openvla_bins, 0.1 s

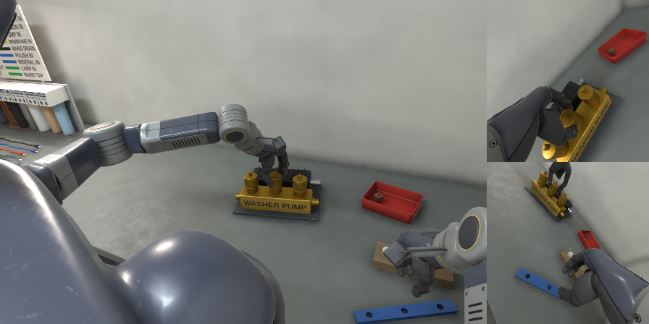R 300 210 561, 11 85 51, 0 -51 86, 27, tips 15 26 124, 24 68 126, 6 68 125, -10 40 66, -21 39 60. L 86 45 859, 11 85 51, -64 45 -62, 30, tips 15 -24 124, 24 -69 126, 7 -71 125, -10 -40 58, -21 -40 52. Base. Camera 594, -11 -85 -51

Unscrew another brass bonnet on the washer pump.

128 128 128 128 128 128 70 128 128 128 128 128 128 128 128 128 128 128 128 128 128 128 128 128 128 124 93 106 41 128 129 128 128 128 128 128 128 128 128 128 128 128 127 127 128 128 128
